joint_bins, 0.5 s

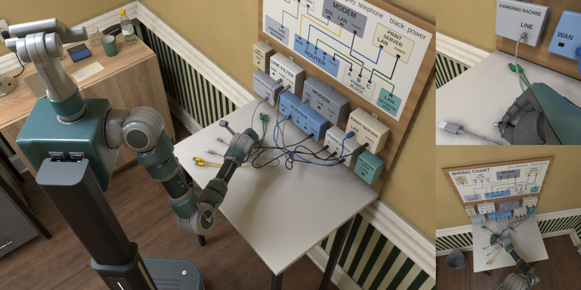R joints -19 19 28 103 39 -49 22, 418 -396 20, 31 36 -88, 78 -63 1, 0, tips 15 39 123, 17 54 125, 6 46 63, -10 43 56, -22 41 51. Torso joints 866. Base. Camera -626 -485 1248, 64 11 -76, 8 -99 -8

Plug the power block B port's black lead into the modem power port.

128 128 128 128 128 128 128 37 129 120 129 127 136 129 128 127 133 128 126 134 127 127 133 128 128 128 128
